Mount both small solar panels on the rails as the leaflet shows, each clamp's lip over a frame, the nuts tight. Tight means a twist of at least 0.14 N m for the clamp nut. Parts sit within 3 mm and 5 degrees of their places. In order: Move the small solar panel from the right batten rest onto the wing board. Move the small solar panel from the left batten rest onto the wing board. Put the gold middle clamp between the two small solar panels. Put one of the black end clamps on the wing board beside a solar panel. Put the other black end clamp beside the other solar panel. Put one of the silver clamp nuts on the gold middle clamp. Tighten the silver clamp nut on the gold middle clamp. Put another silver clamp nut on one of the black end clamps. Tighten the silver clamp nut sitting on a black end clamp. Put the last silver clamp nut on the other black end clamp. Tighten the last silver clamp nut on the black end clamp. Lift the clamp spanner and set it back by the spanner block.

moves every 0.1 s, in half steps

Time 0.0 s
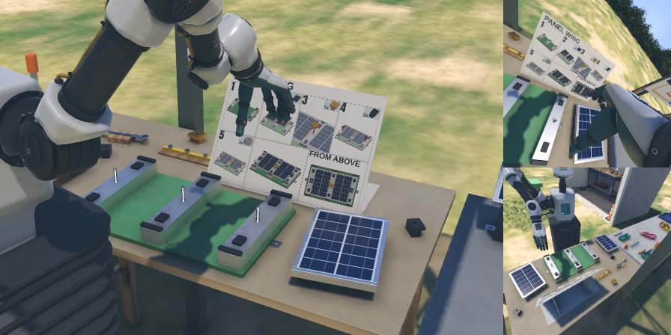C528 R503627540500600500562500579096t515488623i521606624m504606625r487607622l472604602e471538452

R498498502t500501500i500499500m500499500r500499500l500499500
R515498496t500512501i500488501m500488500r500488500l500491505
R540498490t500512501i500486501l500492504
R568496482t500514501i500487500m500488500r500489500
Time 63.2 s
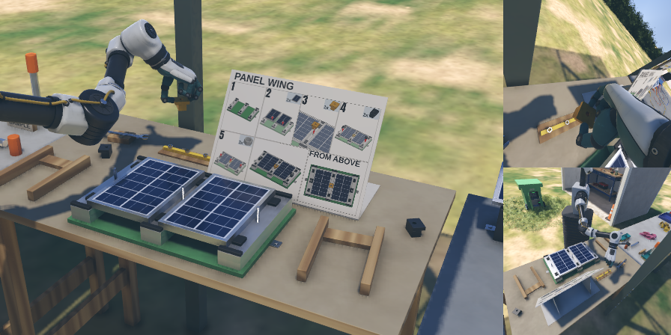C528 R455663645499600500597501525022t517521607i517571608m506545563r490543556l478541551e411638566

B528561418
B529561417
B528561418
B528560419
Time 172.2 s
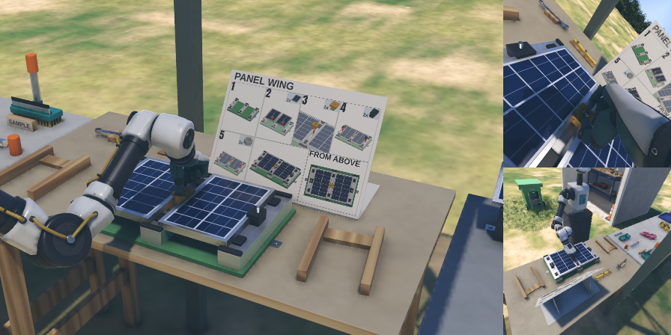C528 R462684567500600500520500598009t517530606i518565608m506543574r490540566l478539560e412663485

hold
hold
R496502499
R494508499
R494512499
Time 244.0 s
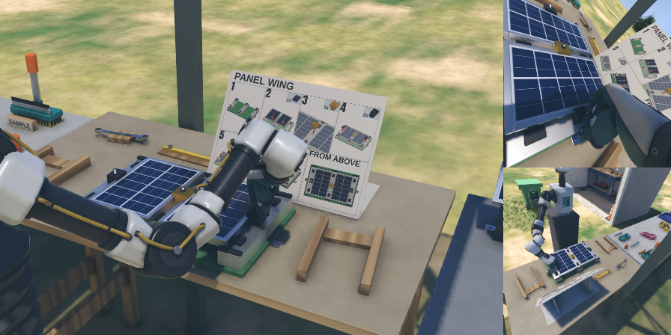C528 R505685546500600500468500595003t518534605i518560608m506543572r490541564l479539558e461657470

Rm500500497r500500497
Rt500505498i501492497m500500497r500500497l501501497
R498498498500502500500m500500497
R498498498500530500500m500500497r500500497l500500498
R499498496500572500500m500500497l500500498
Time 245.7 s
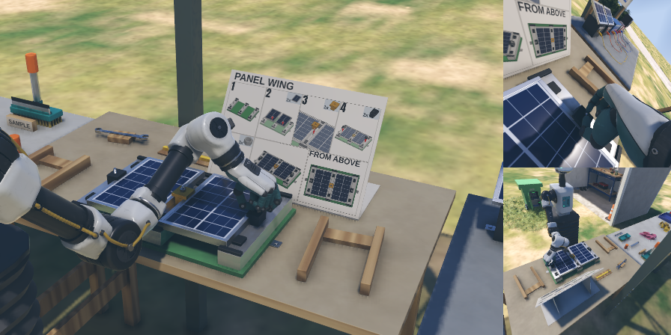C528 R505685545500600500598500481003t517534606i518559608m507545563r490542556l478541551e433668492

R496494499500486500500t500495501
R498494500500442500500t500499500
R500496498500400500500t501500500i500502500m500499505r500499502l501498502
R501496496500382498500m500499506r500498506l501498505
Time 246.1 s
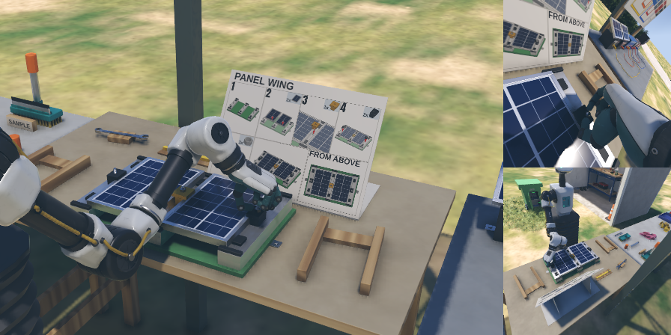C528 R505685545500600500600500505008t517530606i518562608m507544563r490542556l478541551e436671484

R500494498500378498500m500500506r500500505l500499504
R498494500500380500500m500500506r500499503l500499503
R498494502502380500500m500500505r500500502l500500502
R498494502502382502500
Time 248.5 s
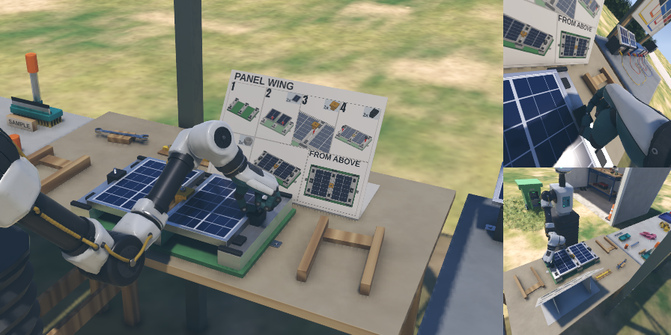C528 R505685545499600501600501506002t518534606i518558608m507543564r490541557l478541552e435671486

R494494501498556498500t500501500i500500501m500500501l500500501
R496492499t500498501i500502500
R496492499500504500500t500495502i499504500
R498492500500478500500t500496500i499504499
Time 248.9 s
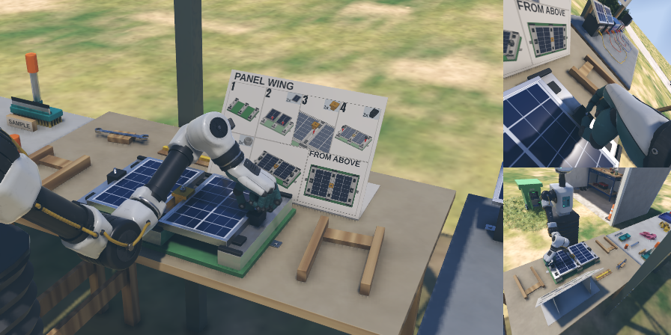C528 R505685545500600500598500481004t518533606i518560609m507543565r490541558l478541553e433668492

R498494500500432500500t500498499i499504499m500500501
R500496498500394500500t500500499m500500505r500500503l500500502
R501496496500380500500i500501500m500500506r500500504
R500494498502378500500m500500506r500499503l501498503
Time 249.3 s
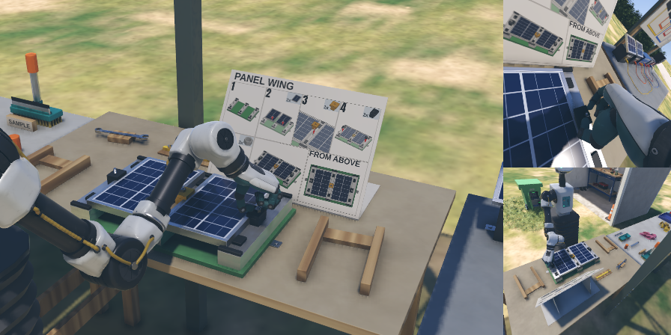C528 R505685545500600499593501538009t518530606i518564608m507543569r490541561l478541554e439672479

R498496500502378500500m499500505r500500502l501498503
R498494502502380500500r500500502l501499503
R498494502502382500500r500500502
R498494500502384502500r500500502l500500502
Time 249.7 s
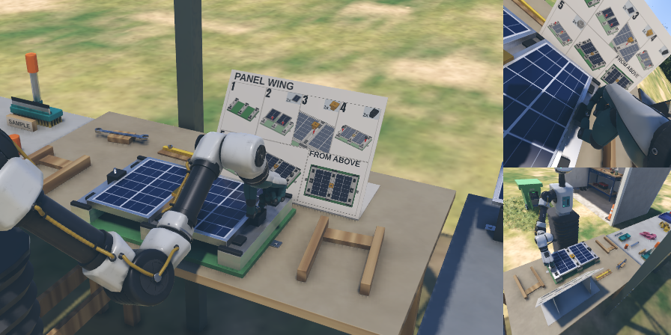C528 R505685545500600499536501593009t518530606i518564608m506543574r490541564l479539558e453667465

R498496500502384502500r500500502
R498496502504396503500t500505500i501495500r500500502l500500502
R498498502504432503500
R498498500502470500500i501495500
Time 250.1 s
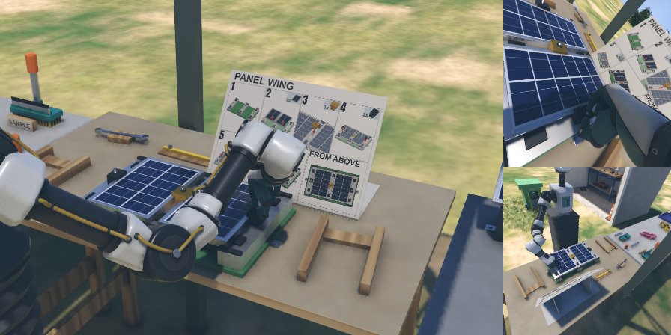C528 R506685546500600500471500596003t518533606i518561608m506543574r490541566l479539560e461657469

Ri500495500
R496498497500500500500t500498499i500499499
Rt500500498i500496497m500500499r500500498l500501498
Rt500504497i501494496m501500497r500500497l501500497
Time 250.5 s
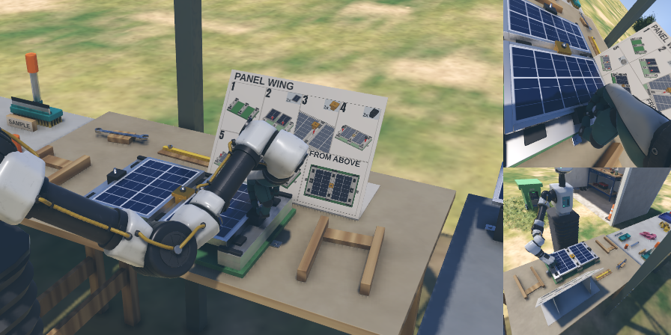C528 R505685546500600500468500595003t518533606i518560608m506543574r490541566l479539560e461657470

Rr500500497l501500497
Rt500505498i501493497m500500497r500500497l501501497
Rm500500497r500500497l501500497
R499496496500526500500i501492497m500500497r500500497l500500498
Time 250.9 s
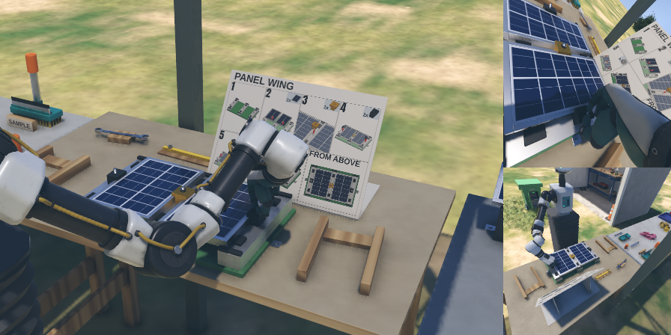C528 R505685546500600500468500595001t518535605i518559608m506543570r490541562l479540555e461657470

R499498496500568500500m500500497r500500497l500500498
R497498495498600498500m500500497l500500498
R497498495498614498500m500500497r500501497l500501498
R496498497500618500500
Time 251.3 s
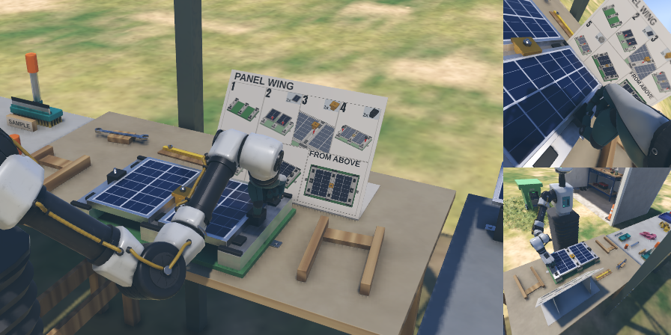C528 R505685546500600499523501597001t518535605i518559608m507543566r490541558l479540553e455665464

R496498497500618500500m500501498l500501499
R496498497500620498500m500501498r499501499l500501499
R494498497498622498500
R494498499498624498500
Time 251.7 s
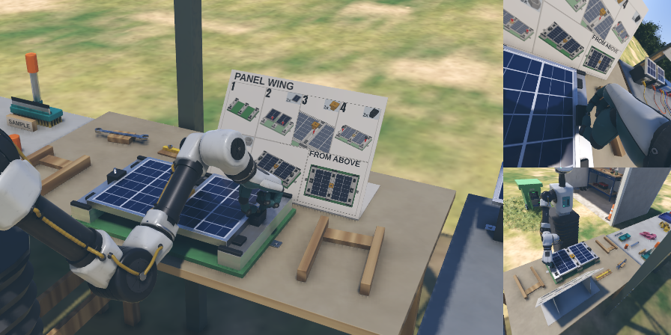C528 R505685545499600500581500559002t518535605i518559608m507544563r490542557l478541552e441672475

R494498499498622500500m500501499r500501499l500501499
R494498501498610498500t500503499i501495497
R496496501498570498500t500501500i500499500m500500501r500500501l500499500
R496494499t500498500i500502500m500499501r500499501l500499501
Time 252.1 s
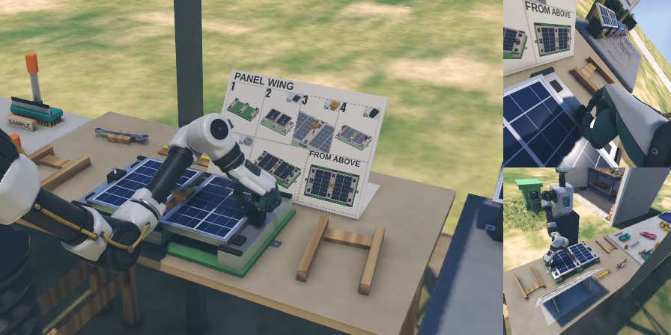C528 R505685545500600500599500483002t517535605i518559608m507545563r490542556l478542551e434668491

R496492499500506500500t501496501i500504500
R498490500500488500500t500496500
R498492500500446500500t500498500i499504500m500500501r500500501l501500501
R500496498500404500500t500499500m500499505r500499504l500500503
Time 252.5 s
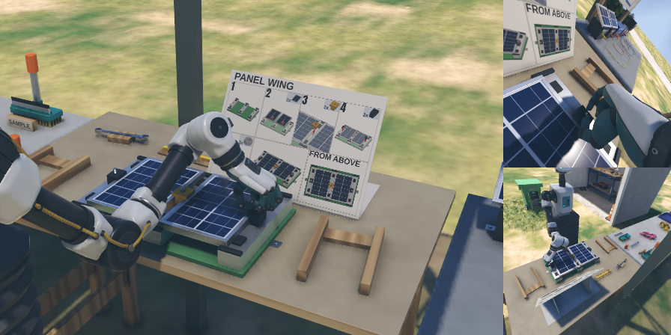C528 R505685545499600500600501494008t518531605i518563608m507544564r490542557l478541552e434669490

R498496498502382500500t500500501i500501500m500500506
R500494498502378500500m500500506l500499502
R498494500502378500500m500500506r500500502l501498504
R498494500502380500500r500500502
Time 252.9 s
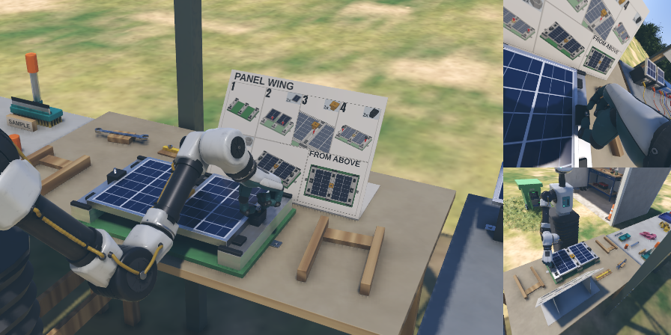C528 R505685545500600499573501568008t518530606i518564608m507543571r490541561l478540556e445671471

R498494502502382500500r500500502l501499503
R498494500502384502500r500500502
R498496502504386503500r500500502l500500502
R500496502504390503500t500503500i500496499r500500503
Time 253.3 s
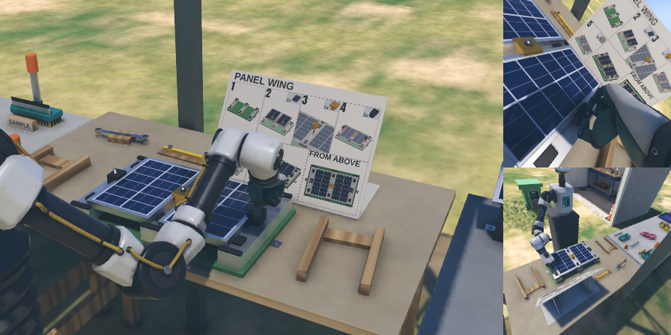C528 R505685545500600498503502600008t518530606i518564608m507543574r490541564l479539559e458662465

R498498502504422501500t500505500i500494499
R496498499502460500500
Ri501495500
R498496498500498500500t500498500i500499500
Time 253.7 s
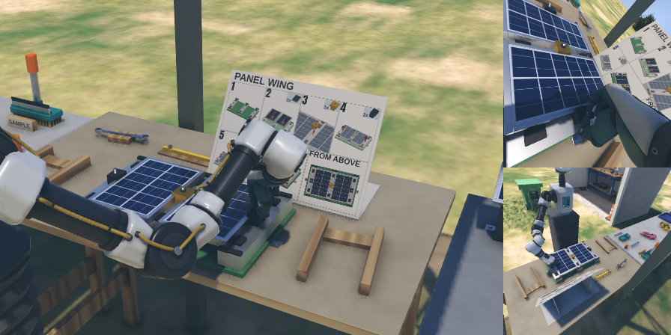C528 R505685546500600500468500595002t517534607i518560608m507543574r490540566l478539560e461657469

R498498498t501500498i501497498m500500499r500500498l501500498
R498498498500502500500t501503497i501494496m500500497r500500497
R498498498500536500500t500505497l501501497
R499498496500576500500t500505498i501492497m500500497r500500497
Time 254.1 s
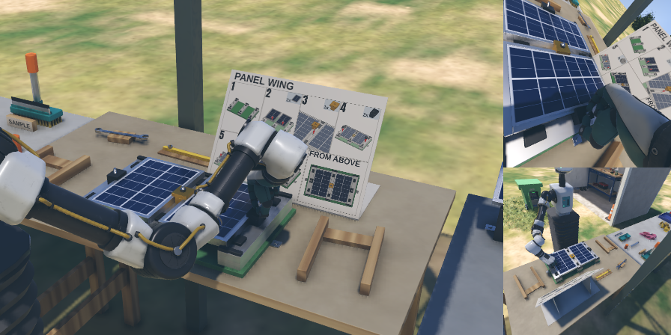C528 R505685546500600500475500597002t518535605i518559607m507543571r490540564l479539558e460658468

R497496493500604500500m500500497r500500497l501500497
R497498495500614500500m500500497r500500497l500500498
R494498497500618500500m500500497r500500497l500500498
R494498497500618498500t500504499m500500497r500500497l500500498
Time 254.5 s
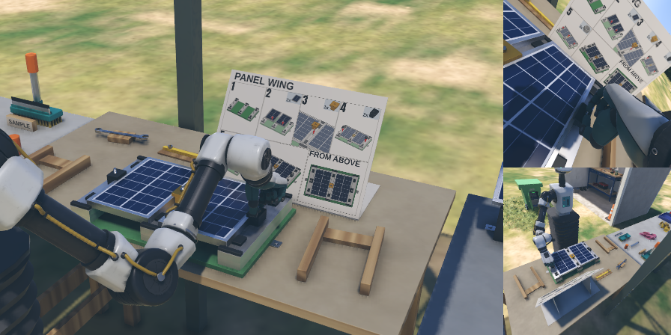C528 R505685545500600500537500593001t518535605i518559608m507543568r490540561l479540555e451668465

R494498497498620500500m500500497l500501498
R494498499498622500500m500500497r500501497l500501498
R494500499498624500500m500501498l500501498
R494500499498624498500
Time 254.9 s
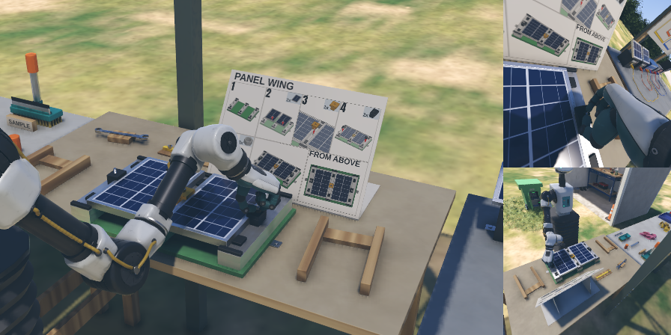C528 R505685545499600500596501527001t518535605i518559608m507544564r490541557l478541552e437672481

R496498499498602498500t500502499i501496498
R496496499498562498500t500501500i500499500m500499501r500500501l500500501
R496494499t500498500i500502500
R496492499t500496501i499504500
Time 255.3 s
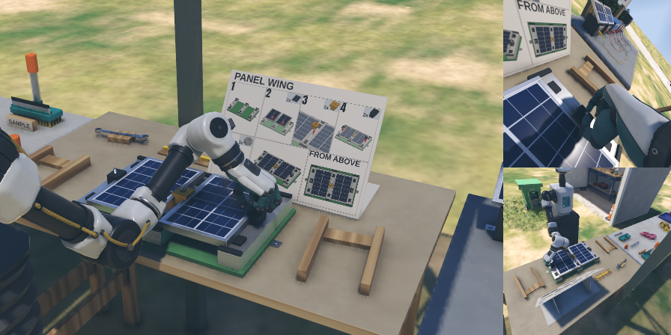C528 R505685545500600500598500481002t518534605i518560609m507543564r490541557l478541552e434668492

R498492500500480500500t500499500i500502500
R498492500500436500500t500497500i499504499m500500502r500499501l500499501
R500496498500398500500t500498500m500500505r500498503l500500503
R500496498500380500500m500500506r500499506l500500503
